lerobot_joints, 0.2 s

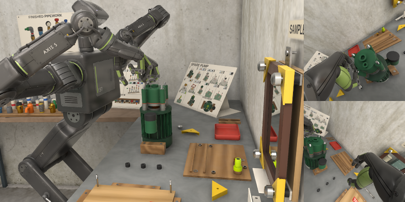R joints 122 84 -86 115 118 -74 6, 373 -283 345, 1 25 -97, 81 56 16, 43, tips 15 18 124, 24 75 125, 6 76 126, -10 40 66, -21 39 60. L joints 136 19 -93 135 100 -92 129, 290 43 265, 0 -1 -100, -96 -28 0, 5, tips 17 -30 107, 19 -54 107, 7 -44 67, -10 -41 60, -21 -41 54. Torso joints 325. Base. Camera 724 -1033 487, -36 90 -25, 93 36 -5
{"right_j1.pos": 121.9, "right_j2.pos": 84.4, "right_j3.pos": -85.9, "right_j4.pos": 115.1, "right_j5.pos": 118.2, "right_j6.pos": -74.0, "right_j7.pos": 6.1, "right_grip.pos": 44, "right_thumb_x.pos": 15.0, "right_thumb_y.pos": 18.1, "right_thumb_z.pos": 124.3, "right_index_x.pos": 23.8, "right_index_y.pos": 75.4, "right_index_z.pos": 125.4, "right_middle_x.pos": 5.9, "right_middle_y.pos": 75.9, "right_middle_z.pos": 125.6, "right_ring_x.pos": -9.8, "right_ring_y.pos": 39.9, "right_ring_z.pos": 65.9, "right_little_x.pos": -21.1, "right_little_y.pos": 38.7, "right_little_z.pos": 59.7, "left_j1.pos": 135.5, "left_j2.pos": 18.6, "left_j3.pos": -93.2, "left_j4.pos": 135.5, "left_j5.pos": 100.2, "left_j6.pos": -91.8, "left_j7.pos": 129.4, "left_grip.pos": 5, "left_thumb_x.pos": 17.4, "left_thumb_y.pos": -29.5, "left_thumb_z.pos": 107.0, "left_index_x.pos": 19.3, "left_index_y.pos": -54.4, "left_index_z.pos": 107.0, "left_middle_x.pos": 6.8, "left_middle_y.pos": -43.7, "left_middle_z.pos": 67.3, "left_ring_x.pos": -10.0, "left_ring_y.pos": -41.2, "left_ring_z.pos": 59.7, "left_little_x.pos": -21.2, "left_little_y.pos": -40.5, "left_little_z.pos": 54.2, "t1.pos": 324.8, "forward.pos": 0.0, "left.pos": 0.0, "turn_left.pos": 0.0}

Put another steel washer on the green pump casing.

{"right_j1.pos": 121.9, "right_j2.pos": 84.4, "right_j3.pos": -85.9, "right_j4.pos": 115.1, "right_j5.pos": 118.2, "right_j6.pos": -74.0, "right_j7.pos": 6.1, "right_grip.pos": 44, "right_thumb_x.pos": 15.3, "right_thumb_y.pos": 17.7, "right_thumb_z.pos": 124.2, "right_index_x.pos": 23.8, "right_index_y.pos": 75.3, "right_index_z.pos": 125.3, "right_middle_x.pos": 5.9, "right_middle_y.pos": 75.9, "right_middle_z.pos": 125.6, "right_ring_x.pos": -9.9, "right_ring_y.pos": 39.9, "right_ring_z.pos": 65.9, "right_little_x.pos": -20.9, "right_little_y.pos": 38.6, "right_little_z.pos": 59.7, "left_j1.pos": 135.4, "left_j2.pos": 18.8, "left_j3.pos": -93.3, "left_j4.pos": 135.8, "left_j5.pos": 99.8, "left_j6.pos": -91.5, "left_j7.pos": 129.9, "left_grip.pos": 2, "left_thumb_x.pos": 17.3, "left_thumb_y.pos": -30.8, "left_thumb_z.pos": 105.4, "left_index_x.pos": 19.8, "left_index_y.pos": -51.3, "left_index_z.pos": 105.9, "left_middle_x.pos": 6.8, "left_middle_y.pos": -43.7, "left_middle_z.pos": 67.0, "left_ring_x.pos": -10.1, "left_ring_y.pos": -41.2, "left_ring_z.pos": 59.3, "left_little_x.pos": -20.9, "left_little_y.pos": -40.6, "left_little_z.pos": 55.0, "t1.pos": 324.8, "forward.pos": 0.1, "left.pos": 0.1, "turn_left.pos": 0.0}
